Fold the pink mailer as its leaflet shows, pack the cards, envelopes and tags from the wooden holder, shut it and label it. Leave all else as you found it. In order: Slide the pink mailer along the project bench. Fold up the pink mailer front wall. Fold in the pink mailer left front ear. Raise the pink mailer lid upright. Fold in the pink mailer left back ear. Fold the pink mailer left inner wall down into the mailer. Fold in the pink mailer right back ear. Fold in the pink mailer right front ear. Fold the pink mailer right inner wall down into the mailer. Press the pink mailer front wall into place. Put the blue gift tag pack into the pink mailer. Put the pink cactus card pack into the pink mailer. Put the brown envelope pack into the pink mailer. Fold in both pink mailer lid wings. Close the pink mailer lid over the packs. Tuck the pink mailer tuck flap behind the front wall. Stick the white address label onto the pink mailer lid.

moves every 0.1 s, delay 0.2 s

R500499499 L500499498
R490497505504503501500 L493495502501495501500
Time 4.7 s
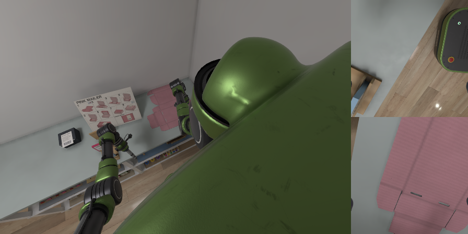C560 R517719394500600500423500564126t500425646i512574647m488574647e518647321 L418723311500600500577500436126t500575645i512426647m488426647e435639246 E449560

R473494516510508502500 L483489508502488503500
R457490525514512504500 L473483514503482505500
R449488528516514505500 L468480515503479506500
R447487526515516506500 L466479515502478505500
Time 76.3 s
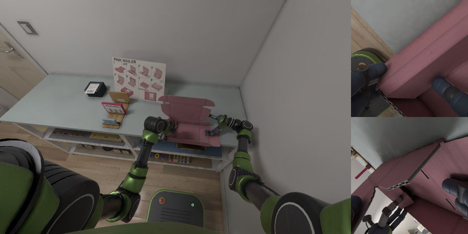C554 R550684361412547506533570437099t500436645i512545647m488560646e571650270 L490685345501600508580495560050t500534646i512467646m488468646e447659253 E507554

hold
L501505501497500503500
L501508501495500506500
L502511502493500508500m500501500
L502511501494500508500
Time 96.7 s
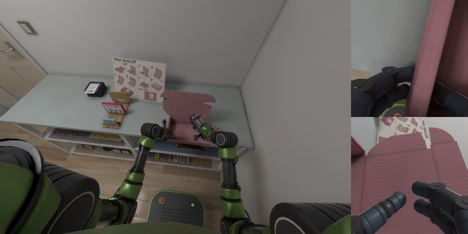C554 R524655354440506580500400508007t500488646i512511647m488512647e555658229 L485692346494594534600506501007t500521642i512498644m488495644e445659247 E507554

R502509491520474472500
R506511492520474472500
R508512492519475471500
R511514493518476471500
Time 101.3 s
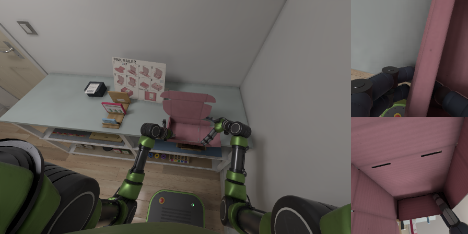C554 R546679349432572514473493404126t500399628i512602629m488600630e558658244 L484692346494594534600506501007t500521642i512499644m488495644e445659246 E507554

R488508501
R488507501
R492505501
hold
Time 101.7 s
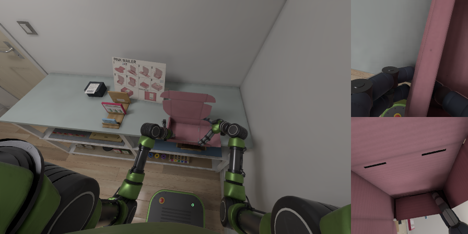C554 R541683350427567514475492404126t500399628i512602629m488600630e557658243 L484692346494594534600506501007t500521642i512499644m488496644e445659246 E507554

hold
hold
Rt500499500i500495503m500495503
Rt500499500i500487508m500487508
R499499499t500501500i500487508m500487508
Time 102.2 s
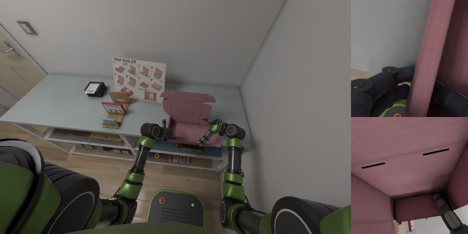C554 R540683351427567514474493404126t500398628i512602629m488600630e557658242 L484692346494594534600506501007t500521642i512499644m488496644e445659246 E507554

Rt500501500i500488508m500488508
R499499500499500501500i500502499m500488508
Rm500488508
Rt500505504i500495503m500497501
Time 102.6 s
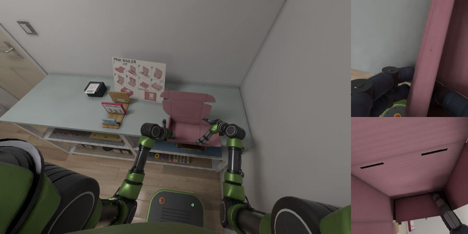C554 R539683350427567514475493404126t500397627i512593635m488587638e557658242 L484692346494594534600506501007t500521642i512499644m488496644e445659247 E507554

Rt500507505i500492504m500499499
Rt500504503i500495503m500504497
Rt500505504i500494503m500501500
hold
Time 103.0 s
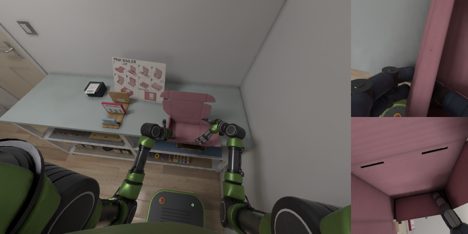C554 R539683351427566514474492404126t500400629i512593634m488579643e557658243 L484692346494594534600506501007t500521642i512499644m488496644e445659246 E507554

hold
Ri500494504m500498501
hold
hold
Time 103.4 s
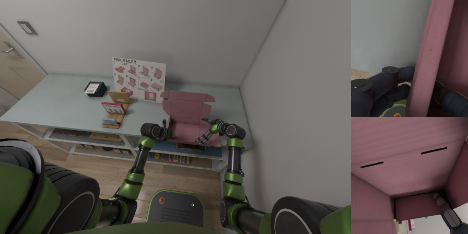C554 R539683351427566514474492404126t500402630i512592635m488581643e557658243 L484692346494594534600506501007t500521642i512499644m488496644e445659247 E507554

Lt500484495i500517490m500518489
Lt500487497i500515492m500516491
Lt500490498i500513493m500514492
Lt500491498i500511494m500513493
Lt500492499m500512494
Li500510495m500511494
Lt500493499i500509495
Rt500503502i500493504 Lt500493499m500510495
R498501500
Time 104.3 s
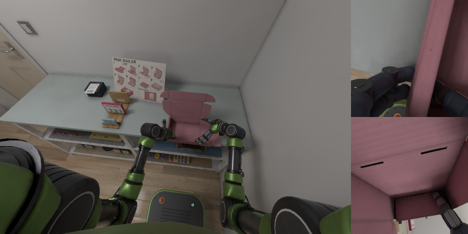C554 R540683351427567514474492404126t500402631i512592635m488579643e557658243 L484692346494594534600506501009t500523644i512498644m488495644e445659247 E507554

Li500508496m500509495
R498501500i500493504 Lt500493499
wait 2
Rt500526514i500493506m500499500
Rt500534517i500490508
R498502499t500535515
Rt500536510
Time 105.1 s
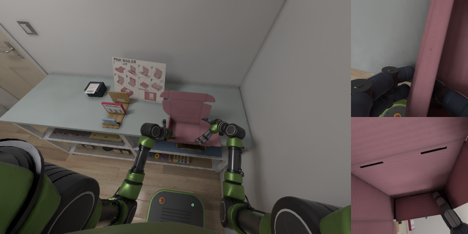C554 R539683351427567514474492404126t500405632i512592635m488579643e557658243 L484692346494594534600506501009t500523644i512498644m488495644e445659247 E507554

Rt500536509
Rt500536508
Rt500535507
hold
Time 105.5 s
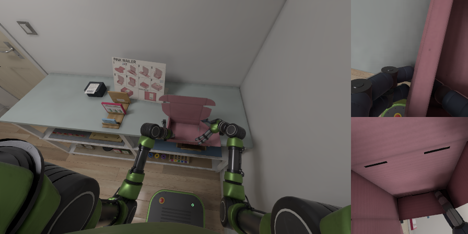C554 R540683352427567516473493404126t500422642i512596634m488578643e557658243 L484692346494594534600506501009t500522644i512498644m488495644e445659246 E507554

hold
L500501501500501497500t500496499m500510496
L500501501499502494500t500497499i500508496m500509496
L499501501499502492500t500498500i500507497m500508497
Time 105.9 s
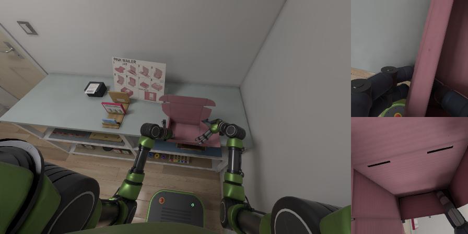C554 R540683352427567517471493404126t500425643i512598632m488578643e557658242 L484692346494594534600506501009t500522644i512497644m488494644e445659246 E507554

L500500500499502492500i500506497m500507497
L500500500t500498499
L501500500500501497500t500498499m500506497
Li500505498
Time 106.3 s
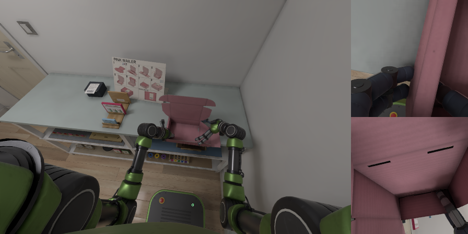C554 R540683352427567517471493404126t500426643i512599632m488578643e557658242 L484692346502594533600499499010t500523645i512497644m488494644e445659246 E507554

hold
R494503496t500500502 L502500501t500499500
Rt500499503 Lt500496499i500508496m500510496
Rt500503504 Lt500485495i500515492m500517492
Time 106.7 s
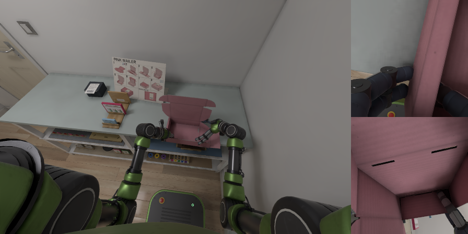C554 R540683352427567517471493405126t500430644i512595635m488578643e557658242 L484692345504594532600496498011t500523644i512497644m488493644e445659245 E507554

Rt500508505 Lt500476489i500521487m500523487
Rt500515506 L503500501500500500500t500478490i500521488
Rt500521506 L503500500501500501500t500476489i500524487m500525486
L503500500501499503500t500477490
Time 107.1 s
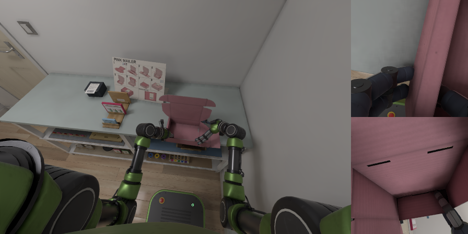C554 R540683351427567515473492404126t500423644i512591637m488578643e557658243 L484692346504594533600496498007t500520643i512498644m488494644e445659246 E507554

L503500500502498505500
Ri500488507 L503501500501497507500
L503502500502497508500
L503503500501497508500
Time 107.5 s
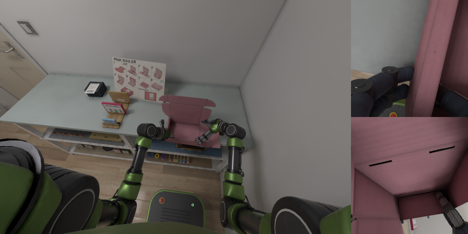C554 R540683351427567515473492404126t500426645i512593636m488578643e557658243 L484692346500594533600500499006t500520643i512498644m488495644e445659246 E507554

L503503500502497508500
hold
L502503500501498503500
L501503501500499501500i500525484m500526485
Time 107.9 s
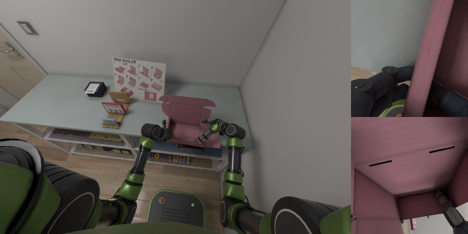C554 R540683352427567515473492404126t500426645i512593636m488578643e557658243 L484692346490593535600510502006t500519643i512498645m488494644e445659246 E507554

hold
hold
L501505501500499502500
L502506501501499503500
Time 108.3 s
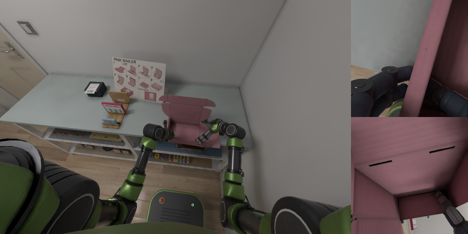C554 R540683352427567515473492404126t500426645i512593636m488578643e557658243 L484692346487593536599512504006t500519643i512498645m488494644e445659246 E507554

L502507501501499504500
L502508501501498504500t500475488i500523487m500523488
L501509501500498505500
L501510501500498505500
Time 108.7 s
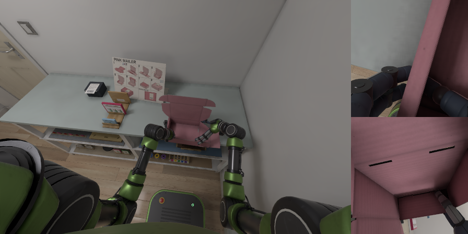C554 R540683352427567515473492404126t500426645i512593636m488578643e557658243 L484692346485592537599515504006t500519642i512498645m488494644e445659247 E507554

hold
hold
hold
L500510501t500479491i500522488m500523489
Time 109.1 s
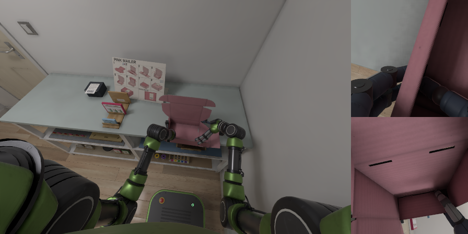C554 R540683352427566516473492404126t500426645i512593637m488578643e557658244 L484693346480590537598520506006t500518641i512497645m488493645e445659248 E507554

Lt500483493i500520490m500520491
L500511501t500485495i500518491m500518492
Lt500487496i500517492m500517493
Lt500488496i500516492m500516493
Lt500490497i500515493
Lm500515493
Lt500491498i500515493m500515494
Lt500492498i500514493
L499510500499500500500t500493499i500513494m500514495
L500507500498501498500t500495500i500512495m500512495
L501503499497503495500t500497500i500511495
L503500499497504493500i500511496m500511496
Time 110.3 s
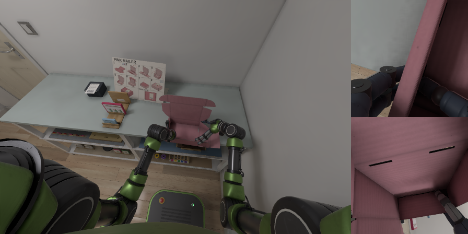C554 R540683352427566516472492404126t500426645i512593636m488578643e557658243 L484693346479590537598520507006t500517641i512495646m488492646e445659248 E507554

L504497499497504492500t500498500i500510496
L504497499498503494500m500510496
Lt500498500
L504498499
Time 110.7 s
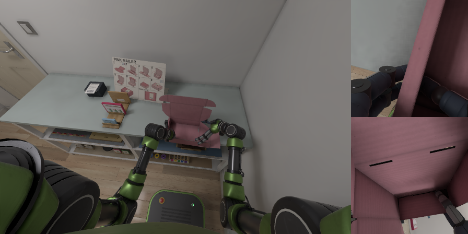C554 R540683351427567516472492404126t500427645i512593636m488578643e557658243 L485692345486593535599514503008t500518642i512494647m488491647e445659247 E507554

Lt500499500
hold
L503498500500501498500i500508497m500508497
L502496500499504494500t500499500i500503499m500503499
L501494501498508490500t500501500i500499500m500499500
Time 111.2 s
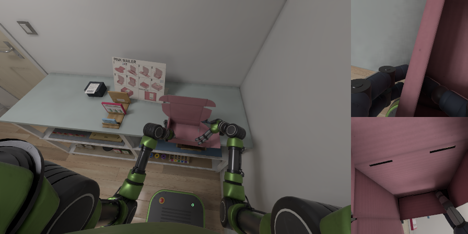C554 R540683351427567515473492404126t500427645i512593636m488578643e557658243 L485692345489593534599511501009t500518643i512494647m488490647e445659247 E507554

L502493502497510487500t500502500i500499499m500499499
L503492503496511486500t500504500i500499499m500498499
L504492503495510486500t500504500i500499499m500498499
L504492504495510487500t500514501i500486497m500487498
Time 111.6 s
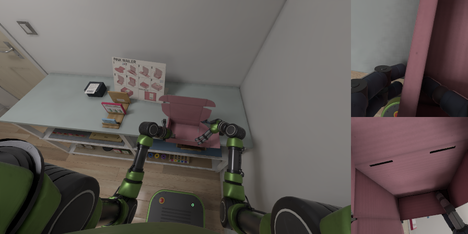C554 R540683351427567515473492404126t500427646i512593636m488578643e557658243 L485691345502595532600500493016t500520643i512487649m488485648e445659247 E507554

L503495504495508489500t500513502i500485497m500487498
L499498503496507493500t500509502i500487496m500488497
L495501502497505497500t500502501i500494499m500497499
L493503501499504500500t500497500i500500501m500501500
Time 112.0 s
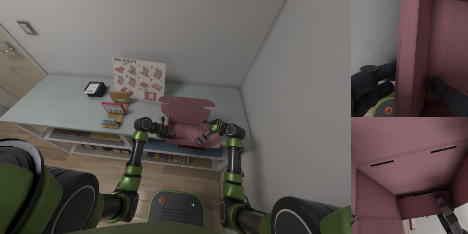C554 R539683351427566515474492404126t500428646i512594635m488578643e557658243 L487689346519595525597485483042t500532645i512474646m488473647e446659252 E507554

L495503501500502501500t500495500i500503501m500503501
Lt500495501
L499500500500500501500t500495500
Lt500495500m500501500
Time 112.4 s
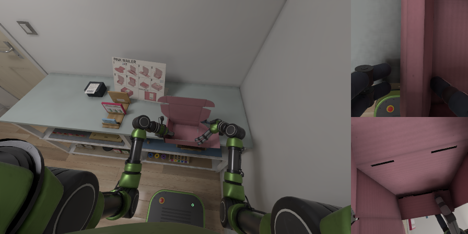C554 R539683351427566515474492404126t500428646i512594635m488578643e557658243 L485690347521595523596484479043t500532645i512471646m488472646e447658255 E507554

hold
hold
hold
L499501499t500497499
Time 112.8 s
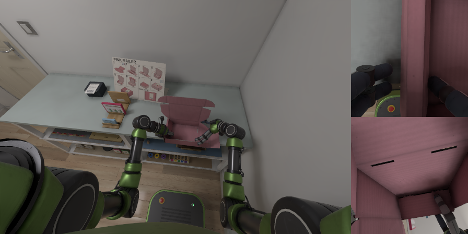C554 R539683351427566515474492404126t500428646i512595635m488578643e557658243 L485690347520595522597485479038t500528646i512473646m488473647e447658255 E507554

hold
L499502499t500497499
hold
hold
